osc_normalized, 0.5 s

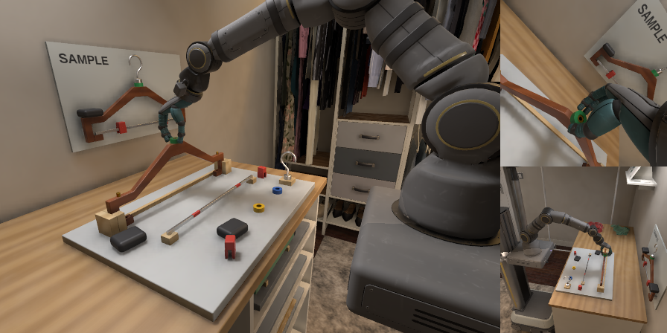R 643 3 1021, 0 0 -100, 100 0 0, 29, tips 13 17 105, 18 58 106, 3 59 105. Base. Camera 163 471 1166, 45 -83 -33, -88 -48 0

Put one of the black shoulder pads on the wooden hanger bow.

[-0.010, 0.026, 0.081, -0.001, 0.001, 0.028, 0.18, -0.007, 0.003, 0.000, 0.000, 0.000, 0.000, 0.000, 0.012, 0.000, 0.000, 0.000, 0.000]
